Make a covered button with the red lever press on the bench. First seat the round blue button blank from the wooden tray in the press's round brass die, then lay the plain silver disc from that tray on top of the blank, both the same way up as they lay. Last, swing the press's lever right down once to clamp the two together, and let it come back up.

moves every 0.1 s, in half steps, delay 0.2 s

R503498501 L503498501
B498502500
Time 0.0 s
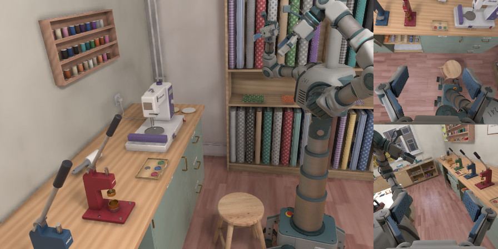C524 R594560627459508409412525541096e629625713 L584558529435573520528499596096e642567459

B494508500
B489517500
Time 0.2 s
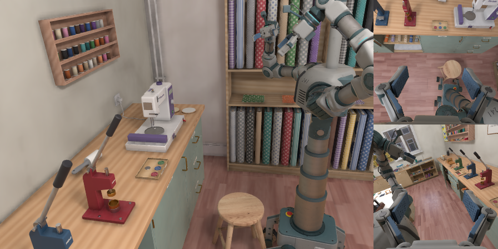C524 R594560627459508409412525541096e629625713 L584558529435573520528499596096e642567459

B483526500
B478534500
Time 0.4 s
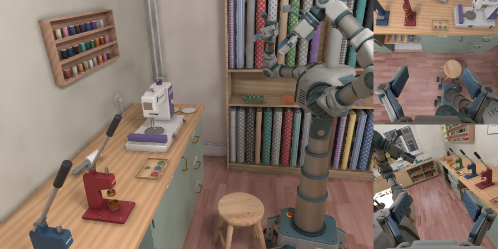C524 R595560626459507409412525541096e630625709 L585557527435574519528499596096e643567455

B473540499
B469546499
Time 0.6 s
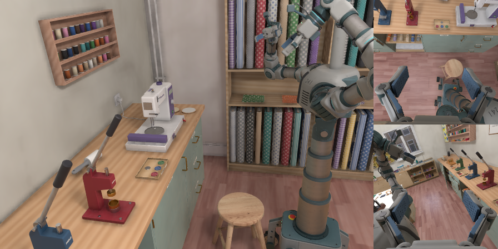C524 R597560618459507409412525541096e632624700 L588557519435573519528499596096e644569446

R501496488 B465550500
B463553500
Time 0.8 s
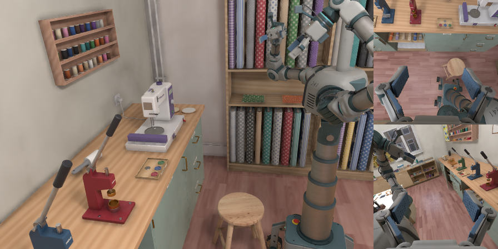C524 R600560604459508409412525541096e634624689 L590558506435573520528499596096e646569434

B462555499
L506496499 B462556499
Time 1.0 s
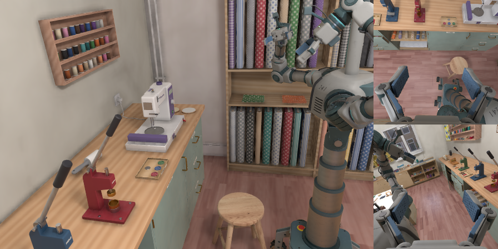C524 R603560590459508409412525541096e638624675 L593558491435573520528499596096e650568421

B461556500
B463554500
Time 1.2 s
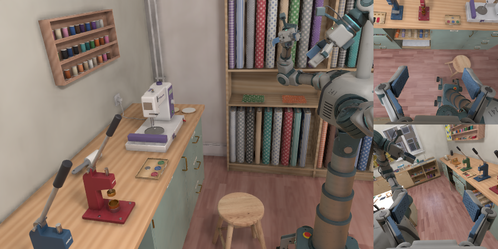C524 R607560576459508409413525542096e642625661 L597557477435573520528499596096e654568407

B465551499
B468548499
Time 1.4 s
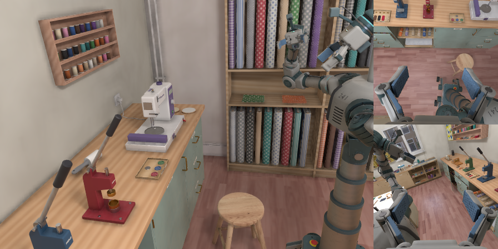C524 R611560562459508409413525542096e646625648 L601558463435573520528498596096e658567394

B472542500
B476535500
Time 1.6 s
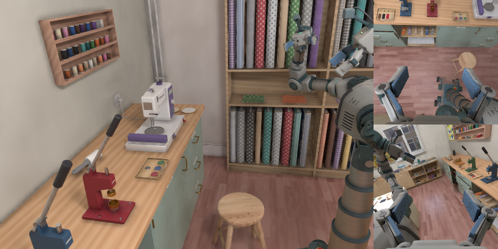C524 R614560549459508409413525542096e649625635 L603558450435573521529498596096e660567381

B480528500
B487519500
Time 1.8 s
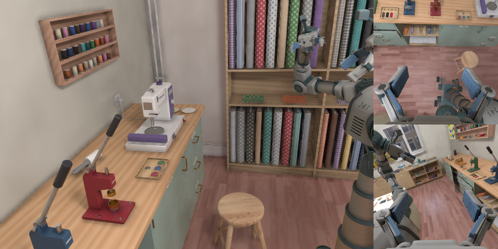C524 R615560539459508409413525542096e652625626 L605558440435573521529498596096e663567372

B493511500
B499504500
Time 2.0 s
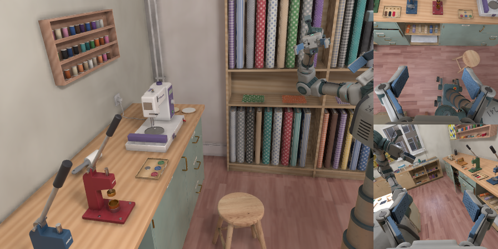C524 R617559533459508409413525542096e654626621 L607558435435573521529498596096e665566367

B505503500
B513507500
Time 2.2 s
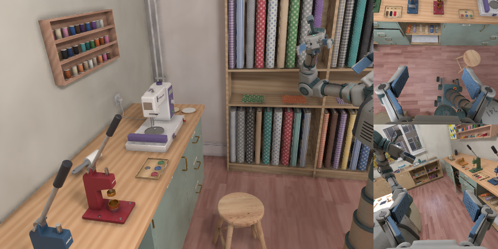C524 R617559533459508409413525542096e654626620 L607558434435573521529498596096e665566366

B520513500
B527518499
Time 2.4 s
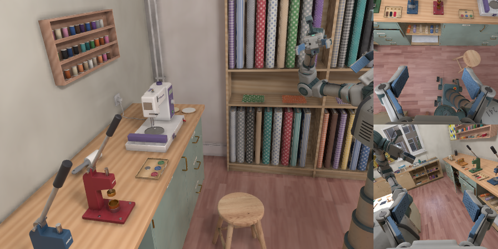C524 R616560535459507409413525542096e651626619 L606557437435573520529499596096e662566366

B533523499
B540526500
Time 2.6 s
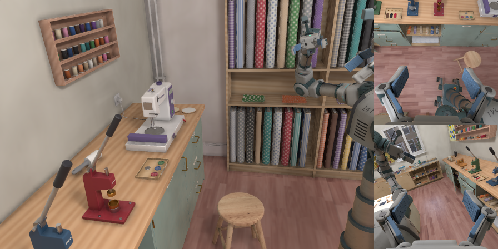C524 R610560535459507409413525542096e644625618 L600557436435573520529499596096e655567364

B546529500
B550531499
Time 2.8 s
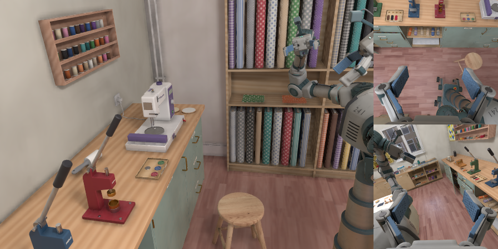C524 R599560531459508409413525542096e634625615 L589557432435573520529499596096e645568361

B554533499
B556533500
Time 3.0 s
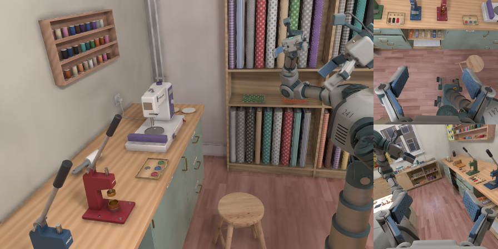C524 R586559527459508409413525542096e621625612 L576557428435573521529498596096e632568358

B559536500
B560537499
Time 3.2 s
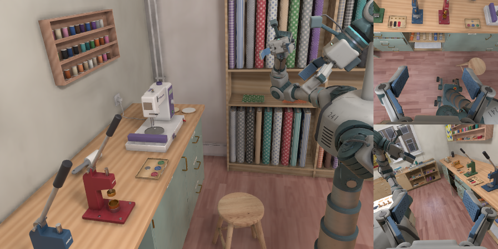C524 R576560525458508409413525542096e615625611 L565558427435573521529498596096e626568357

B560538499
B559538500
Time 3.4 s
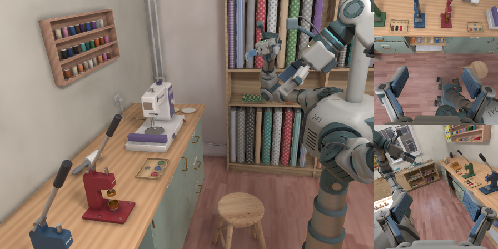C524 R562560523458508409413525542096e601625609 L551557425435573520529499596096e612567355

B557537500
B555534499
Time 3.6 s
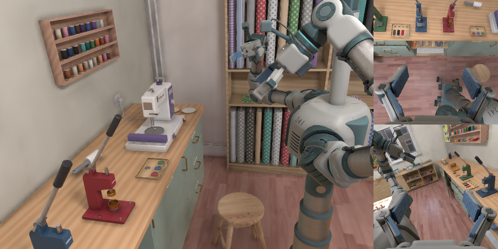C524 R542560520458508409413525542096e579625604 L532557421435573520529499596096e589567350

B552532499
B548529500
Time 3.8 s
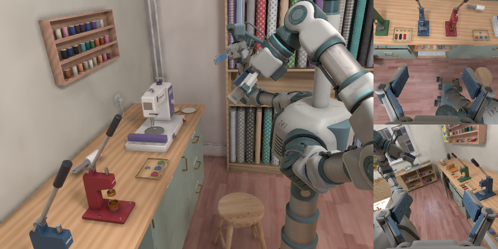C524 R532560517458508409413525542096e572625603 L521558418435573521529499596096e582567349

B542526500
B536523500
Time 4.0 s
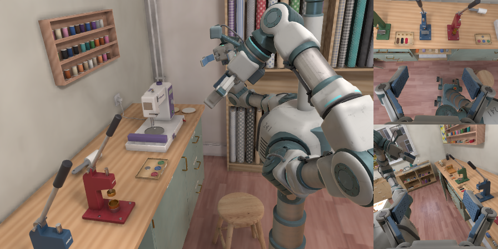C524 R516560513458508409413525542096e553625599 L505558414436574521529498596096e563567345

B529519500
B522514500
